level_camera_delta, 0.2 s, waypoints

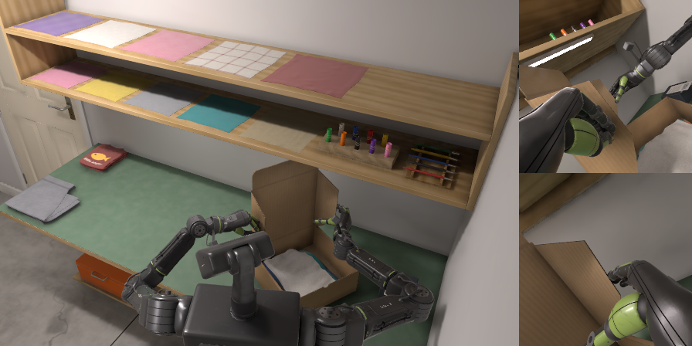R 267 1115 1299, -53 32 79, 79 -16 59, 96, tips 15 -12 123, 21 99 126, 4 106 126, -12 107 121, -28 104 102. L -9 1100 1175, 62 76 20, -71 65 -25, 0, tips 14 -42 124, 21 -51 126, 4 -51 124, -13 -51 122, -28 -53 110. Base. Camera 1384, 0 58 82, 100 0 0

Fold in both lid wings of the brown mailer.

R500500500t500500501i500499500m500500500r500500500l500501501 L501500500500500500500t501496499i500502499m500500500r500500500l500499500 B500500500
